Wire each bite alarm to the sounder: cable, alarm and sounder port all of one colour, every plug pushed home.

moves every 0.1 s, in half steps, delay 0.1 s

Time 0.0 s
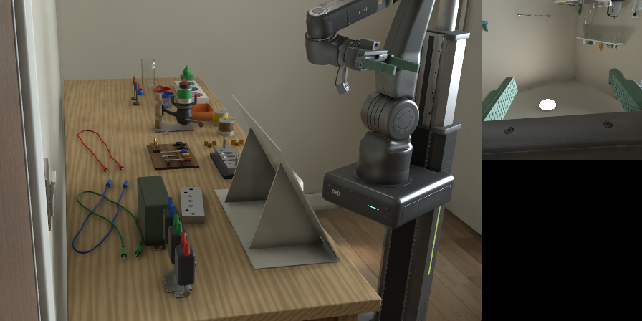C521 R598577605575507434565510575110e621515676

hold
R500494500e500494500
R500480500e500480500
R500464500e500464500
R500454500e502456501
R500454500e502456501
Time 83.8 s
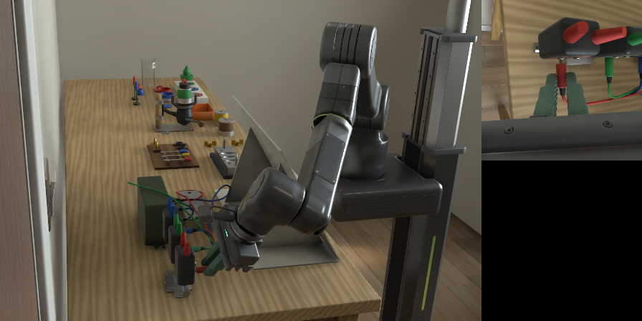C521 R490654510453581535475450583011e554558558

R482498497
R480498496
R484498496
R484498496
hold
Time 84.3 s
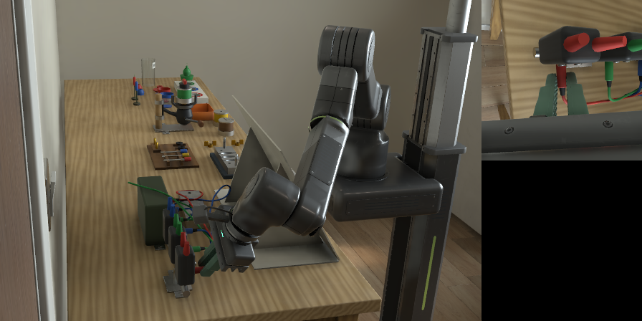C521 R488654510455581536475449583011e553559557

hold
R490498498
R496498500
R499498502
R501498503
R501498503
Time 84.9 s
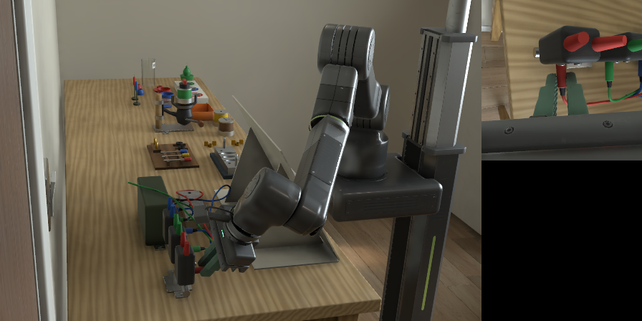C521 R488654510453581535475450583011e554558558

hold
hold
R499498502
R499498502499498502521
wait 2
R499498502500500500500
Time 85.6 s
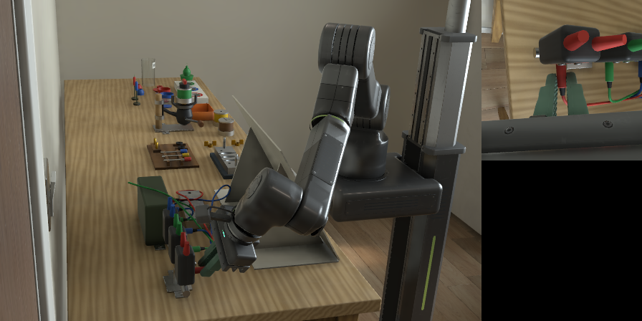C521 R488654510452581535475450583016e554558558

hold
hold
R504496501
R508486497
R513472490
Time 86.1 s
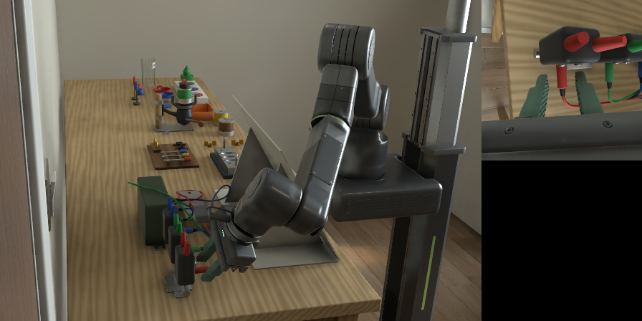C521 R489653509452581535475450583032e554558558

R521456485
R530444479
R539434483
R547430490
R546438497
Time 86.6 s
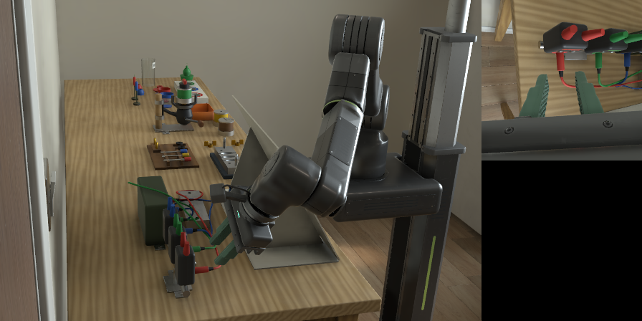C521 R497639505452581535475450583032e560552560

R541452499
R532466502
R523476502
R509486504
R503494503
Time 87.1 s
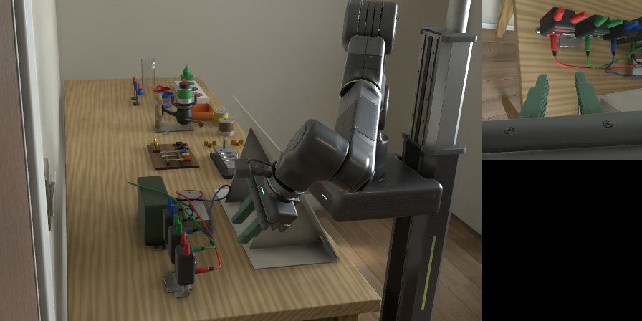C521 R504630504452581535475450583032e565547562

hold
hold
hold
hold
hold
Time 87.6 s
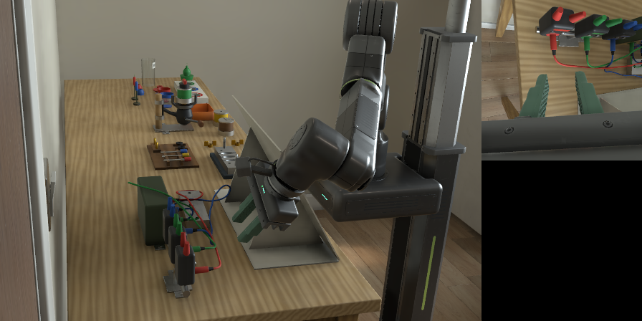C521 R504630505452581535475450583032e565546562

hold
hold
hold
hold
hold
